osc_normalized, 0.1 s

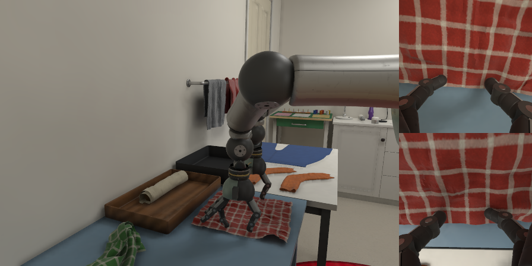R 539 -101 25, 0 -1 -100, 99 10 0, 52, tips 0 -36 145, 23 98 133, 0 34 147, -23 102 130. L 517 140 26, 0 0 -100, -99 -11 0, 51, tips 0 36 145, 23 -103 129, 0 -33 147, -23 -101 131. Camera 283 869 448, 43 -88 -19, -90 -44 0

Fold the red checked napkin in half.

[0.000, 0.000, -0.012, 0.000, 0.000, 0.000, 0.17, 0.000, 0.000, 0.000, 0.000, 0.000, 0.000, 0.000, 0.000, 0.000, 0.000, 0.000, 0.000, 0.001, 0.000, -0.012, 0.001, -0.006, -0.007, 0.18, 0.000, 0.000, 0.000, 0.000, 0.000, 0.000, 0.000, 0.000, 0.000, 0.000, 0.000, 0.000]
